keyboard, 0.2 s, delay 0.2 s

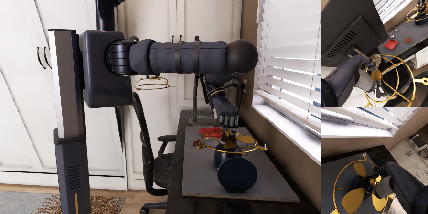R 257 296 826, 1 100 0, 33 0 -94, 11, tips 15 28 124, 15 64 125, 7 45 63, -10 43 56, -22 42 51. L -55 129 1357, -1 100 0, -100 -1 8, 33, tips 15 -23 124, 23 -71 126, 7 -72 125, -10 -43 56, -22 -42 51. Base. Camera 454, 0 23 97, 100 2 0

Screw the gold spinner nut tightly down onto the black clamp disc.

R> d1 x11 thumb 0 -4 2 index -1 4 1 L> x15
